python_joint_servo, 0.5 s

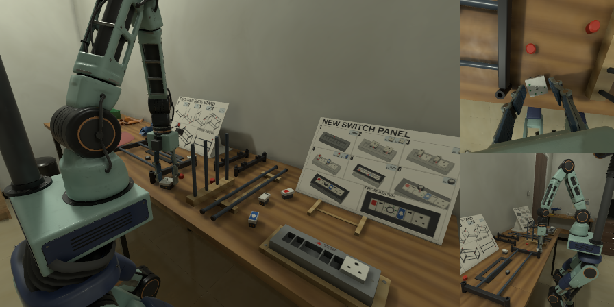R joints -3 22 27 140 -27 22 30, 303 142 42, 0 0 -100, 38 -93 0, 59. Torso joints 338. Base. Camera -124 -544 445, 71 61 -36, 65 -76 1
arm.servo_j([-0.046, 0.391, 0.468, 2.441, -0.467, 0.388, 0.532])
arm.gripper.move(0.059)
torso.move(0.338)
base.move(0.000, 0.000, 0.000)

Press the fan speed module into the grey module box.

arm.gripper.move(0.034)
